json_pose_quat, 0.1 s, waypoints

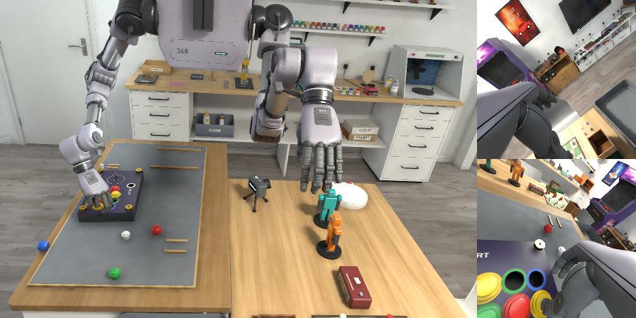R 217 -338 956, -3 -4 -100, 63 77 -5, 45, tips 17 15 124, 23 75 126, 5 75 125, -11 40 66, -27 38 59. L 589 254 1361, 0 0 -100, -100 0 0, 96, tips 15 12 123, 26 -105 124, 5 -106 125, -16 -106 122, -40 -102 103. Base. Camera 1207 87 1723, -87 4 -48, 1 100 7
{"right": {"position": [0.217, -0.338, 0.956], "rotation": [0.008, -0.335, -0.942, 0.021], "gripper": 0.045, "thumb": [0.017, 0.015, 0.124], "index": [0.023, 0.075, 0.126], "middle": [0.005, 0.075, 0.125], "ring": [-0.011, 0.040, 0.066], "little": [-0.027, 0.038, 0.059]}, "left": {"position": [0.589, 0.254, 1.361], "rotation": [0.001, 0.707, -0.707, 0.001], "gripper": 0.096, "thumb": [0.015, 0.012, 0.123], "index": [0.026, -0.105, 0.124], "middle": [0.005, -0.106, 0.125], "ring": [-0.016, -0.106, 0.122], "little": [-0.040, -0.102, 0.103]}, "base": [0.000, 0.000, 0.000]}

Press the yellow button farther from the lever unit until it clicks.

{"right": {"position": [0.215, -0.336, 0.942], "rotation": [0.000, -0.332, -0.943, -0.001], "gripper": 0.030, "thumb": [0.012, 0.024, 0.124], "middle": [0.005, 0.076, 0.125]}, "left": {"position": [0.589, 0.256, 1.362], "rotation": [0.000, 0.707, -0.707, 0.000]}}
